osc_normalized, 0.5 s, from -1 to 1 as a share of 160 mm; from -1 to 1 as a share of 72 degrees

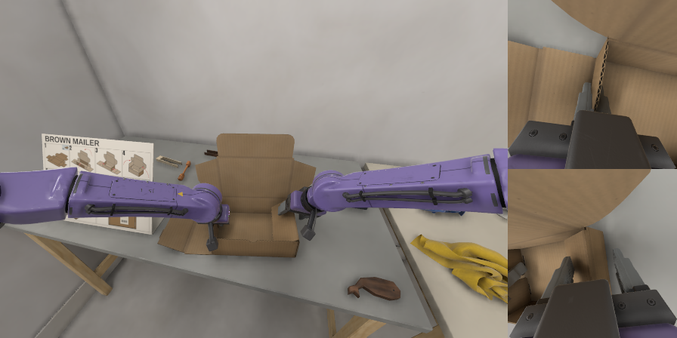R 525 -119 69, 42 26 -87, -1 -96 -28, 64. L 525 123 21, 43 -1 -90, -1 -100 0, 7. Base. Head 0 36. Camera 136 1 530, 81 1 -59, 1 -100 0

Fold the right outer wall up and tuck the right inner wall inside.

[0.002, -0.002, -0.103, -0.131, -0.001, 0.001, -0.35, 0.000, 0.000, 0.000, 0.000, 0.000, 0.000, 0.99, 0.000, 0.000, 0.000, 0.000, 0.000]
